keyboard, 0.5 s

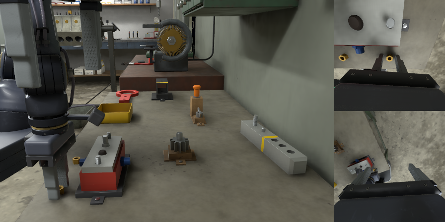R -114 40 315, 0 100 0, -26 0 -97, 110. L -217 299 485, 0 100 0, -3 0 -100, 34. Camera 313, 0 28 96, 100 1 0

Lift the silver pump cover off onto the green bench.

L> d6 r69 w5 e28 z42
